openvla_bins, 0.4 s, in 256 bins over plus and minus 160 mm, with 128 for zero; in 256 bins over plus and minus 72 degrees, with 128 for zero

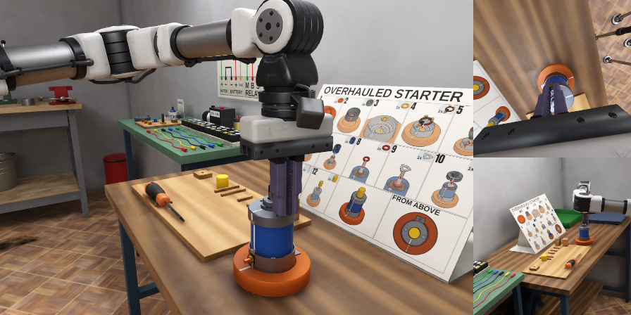R 66 64 441, 3 97 24, -93 11 -34, 8. Camera 298, -2 -97 -25

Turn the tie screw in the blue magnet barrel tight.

126 128 128 129 152 134 53
